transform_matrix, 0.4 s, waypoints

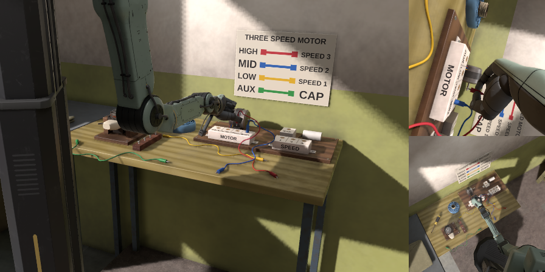R 504 481 898, 89 17 -42, -16 98 7, 0, tips 22 42 128, 25 66 130, 8 54 76, -13 52 68. Base. Camera 99 -926 1330, 18 93 -33, 98 -18 2
matrix: -0.429 -0.156 0.890 0.504 0.001 0.985 0.173 0.481 -0.903 0.075 -0.422 0.898; gripper: 0.000; thumb: 0.022 0.042 0.128; index: 0.025 0.066 0.130; middle: 0.008 0.054 0.076; ring: -0.013 0.052 0.068
base: 0.000 0.000 0.000

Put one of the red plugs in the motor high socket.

matrix: -0.348 -0.186 0.919 0.504 -0.006 0.980 0.196 0.482 -0.938 0.063 -0.342 0.886; thumb: 0.022 0.045 0.127; index: 0.025 0.063 0.129
